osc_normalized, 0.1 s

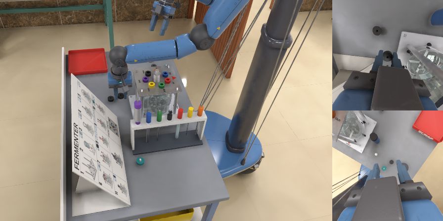R 428 -8 229, 23 35 -91, 84 -54 0, 50. L 553 297 81, 3 -10 -99, -97 -24 0, 27. Base. Camera 358 1218 959, -1 -70 -72, -100 -6 7

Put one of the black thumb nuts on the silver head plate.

[0.000, 0.000, 0.000, 0.000, 0.000, 0.000, -0.06, -0.001, 0.001, 0.071, 0.004, -0.009, 0.067, 0.97, 0.000, 0.000, 0.000]
